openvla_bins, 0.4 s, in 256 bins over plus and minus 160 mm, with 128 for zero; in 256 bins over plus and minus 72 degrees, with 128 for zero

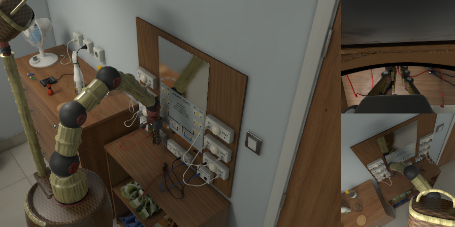R -81 162 2151, 6 77 64, 62 47 -63, 11. Base. Camera 1513, 0 -80 -60

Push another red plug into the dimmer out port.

128 128 128 128 128 128 46 128 128 128
